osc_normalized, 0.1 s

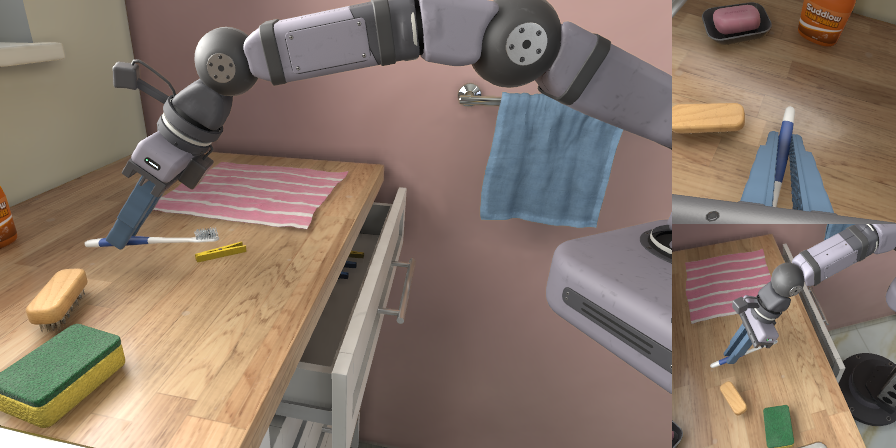R 384 660 207, 30 52 -80, 88 -47 2, 14. Camera -248 618 478, 84 -35 -41, -38 -92 0

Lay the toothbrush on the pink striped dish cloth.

[-0.003, -0.016, 0.007, 0.009, -0.014, 0.112, 1.00]
